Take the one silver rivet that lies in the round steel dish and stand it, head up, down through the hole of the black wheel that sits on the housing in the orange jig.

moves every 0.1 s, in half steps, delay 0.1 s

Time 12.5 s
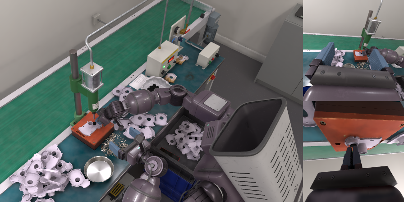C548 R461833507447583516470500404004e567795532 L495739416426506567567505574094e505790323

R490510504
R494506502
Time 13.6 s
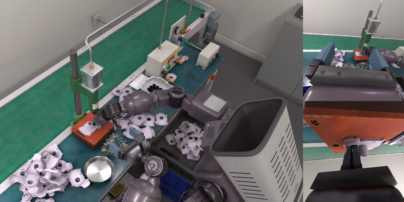C548 R458835508447583516471500404004e565797530 L495739416426506567567505574094e505790323

R498506502
R498508500
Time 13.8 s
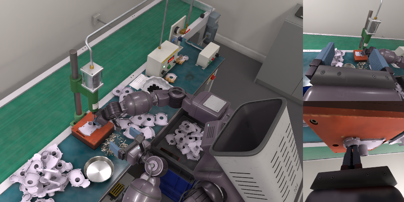C548 R458835508446583517470500405004e565797529 L495739416426506567567505574094e505790323

R498510502
hold
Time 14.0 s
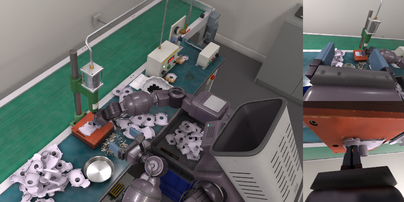C548 R458836507446583517470500405004e565797529 L495739416426506567567505574094e505790323

hold
hold
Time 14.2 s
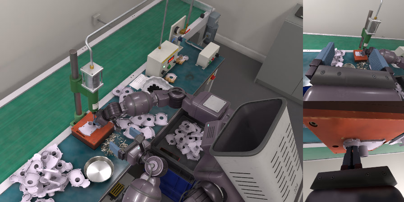C548 R458836508446583517470500405004e565797529 L495739416426506567567505574094e505790323

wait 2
R500506502
R500508502
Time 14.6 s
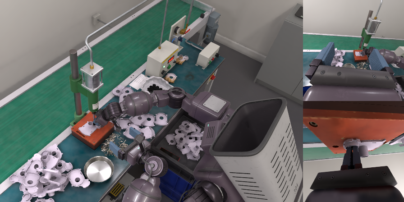C548 R458836508446583517470500405004e565797529 L495739416426506567567505574094e505790323

R498508502
R498508502
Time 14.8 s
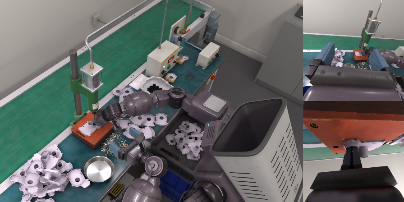C548 R458837508446583517470500405004e565797530 L495739416426506567567505574094e505790323

R498508500
R498508500
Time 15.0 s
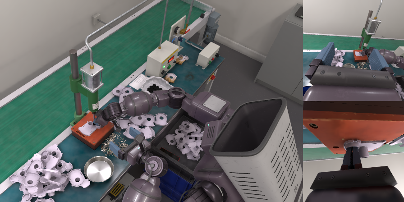C548 R458837508446583517470500405004e565797529 L495739416426506567567505574094e505790323

R498508500
hold
R498502500500500500500
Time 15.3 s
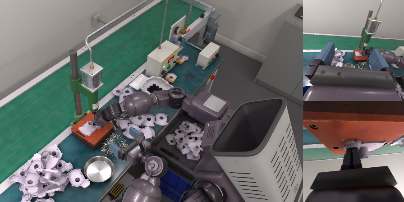C548 R458837508446583517470500405003e565798529 L495739416426506567567505574094e505790323

R498500500
hold
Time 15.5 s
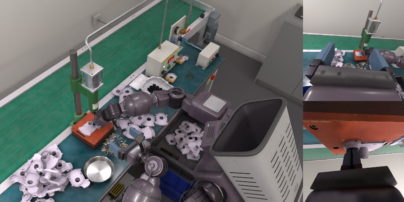C548 R458837508446583517470500405003e565798530 L495739417426506567567505574094e505790323

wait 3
R500500500500500502500
R500500498500500504500
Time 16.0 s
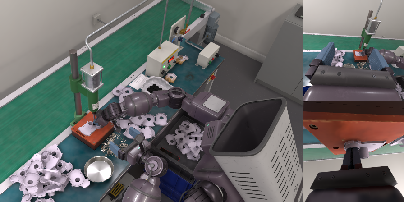C548 R458837508446583517470500405003e565798530 L495739416426506567567505574094e505790323

hold
hold
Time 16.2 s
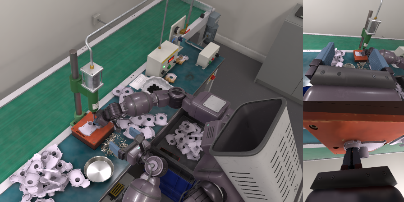C548 R458837508445582517470500405003e566798530 L495739416426506567567505574094e505790323

hold
hold
R498502498
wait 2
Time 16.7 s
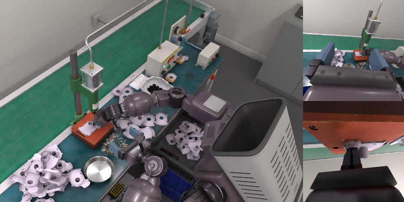C548 R458837508445582517470500405003e566798530 L495739416426506567567505574094e505790323

hold
R498504500
hold
hold
R498504498
hold
hold
R500500500
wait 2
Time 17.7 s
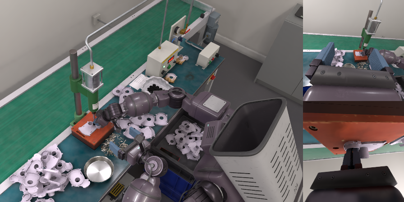C548 R458837508445582517470500405003e566798530 L495739417426506567567505574094e505790323

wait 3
R498500500500500500510
R498500500500500500506
hold
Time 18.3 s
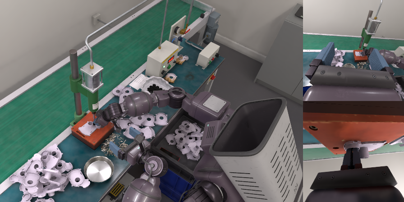C548 R458837508445582517470500405003e566798530 L495739416426506567567505574094e505790323

R500502500
hold
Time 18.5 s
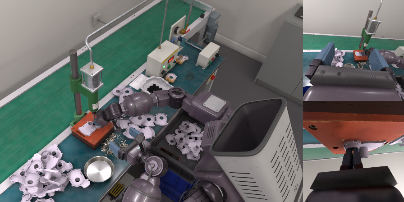C548 R458837508445582517470500405006e566798530 L495739416426506567567505574094e505790323

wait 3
R500502500500500500495
hold
hold
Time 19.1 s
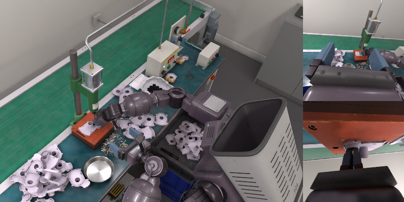C548 R458837508445582517470499405006e566798530 L495739416426506567567505574094e505790323

hold
hold
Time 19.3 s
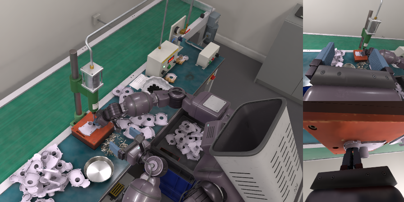C548 R458837508445582517470499405000e566798530 L495739416426506567567505574094e505790323

hold
R500496500
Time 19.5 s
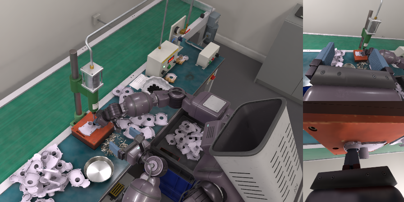C548 R458838508445582517470499405000e566798530 L495739417426506567567505574094e505790323

R502492500
R504490500
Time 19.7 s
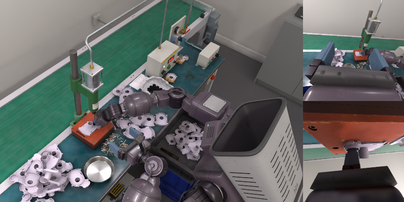C548 R458837508445582517470500405000e566798530 L495739416426506567567505574094e505790323

R506486498
R514484496
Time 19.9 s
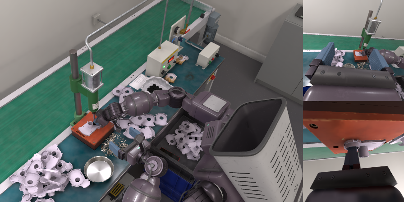C548 R458836508445582517470500405000e566797531 L495739417426506567567505574094e505790323

R522480494
R534476490500500498517
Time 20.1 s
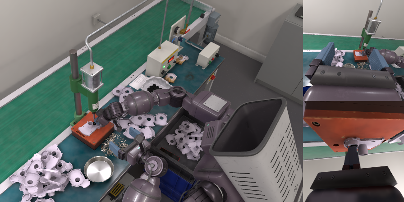C548 R460834507445582517470499405000e567796532 L495739416426506567567505574094e505790323

R546470485
R552468485500500496534
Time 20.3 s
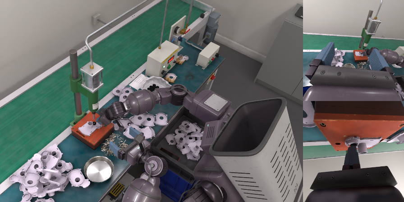C548 R463832506445582517470500405000e568795534 L495739417426506567567505574094e505790323

R550470485
R540474487500500496528
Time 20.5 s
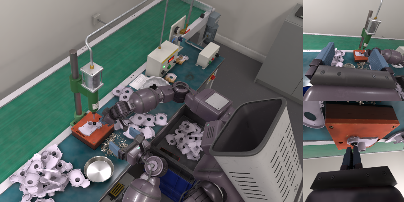C548 R469828505446582517470500405012e571793538 L495739416426506567567505574094e505790323

R528482492
R516490496
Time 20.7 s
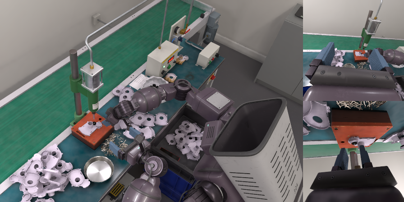C548 R473825503447583517470500405040e573791540 L495739416426506567567505574094e505790323

hold
hold
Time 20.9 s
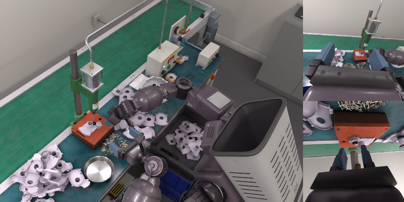C548 R475824503447583517470500405040e574790541 L495739417426506567567505574094e505790323

R500500500
hold
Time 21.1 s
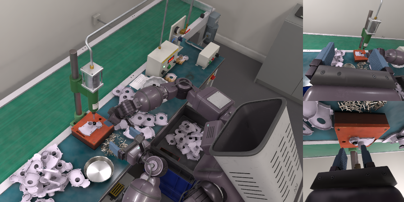C548 R475824502447583517470500405040e574790541 L495739417426506567567505574094e505790323

hold
hold
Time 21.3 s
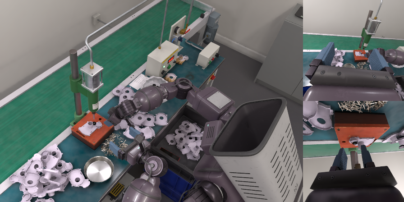C548 R475824502447583517470500405040e574790541 L495739417426506567567505574094e505790323

hold
hold
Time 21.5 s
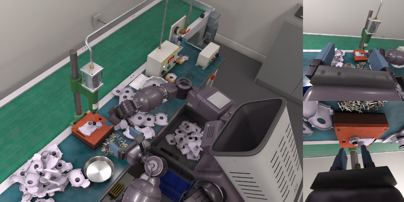C548 R475824502447583517470500405040e574790541 L495739417426506567567505574094e505790323

hold
hold
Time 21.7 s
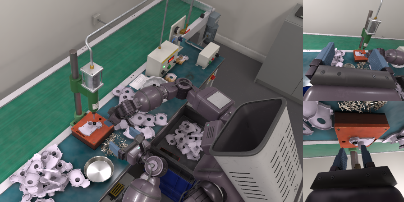C548 R475824502447583517470500405040e574790541 L495739416426506567567505574094e505790323

done
